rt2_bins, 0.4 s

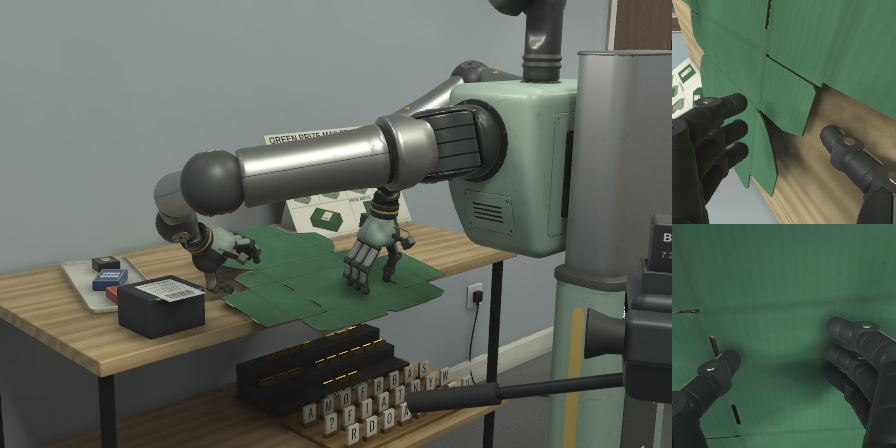R 449 -15 779, 17 1 -98, -1 100 1, 69, tips 0 -45 145, 23 42 146, 0 42 146, -23 42 146. L 600 228 811, 24 -77 -59, 1 61 -79, 59, tips 0 40 145, 23 -37 147, 0 -37 147, -23 -37 147. Base. Camera -769 1263 1302, 70 -67 -22, -69 -72 1

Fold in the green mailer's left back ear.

0 127 128 128 128 116 128 111 128 128 128 128 129 129 128 129 129 128 129 129 129 116 124 127 128 128 134 128 128 128 128 128 128 128 128 128 128 128 128 128 128 128
